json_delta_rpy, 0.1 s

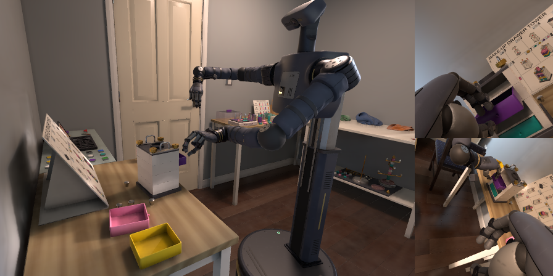R 420 -430 268, 0 1 -100, 34 94 1, 29, tips 15 25 124, 24 69 125, 6 69 125, -10 40 66, -22 40 59. L 568 4 130, 67 30 -68, -62 -27 -74, 14, tips 15 -32 124, 24 -61 125, 6 -61 125, -10 -40 66, -22 -39 59. Base. Camera 744 903 437, -27 -93 -26, -96 27 3

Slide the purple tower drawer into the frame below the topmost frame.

{"right": {"grip": 0.30}, "left": {"position": {"x": 5.6, "y": 10.2, "z": -7.0}, "rotation": {"roll": 0.8, "pitch": -1.8, "yaw": 0.0}}}
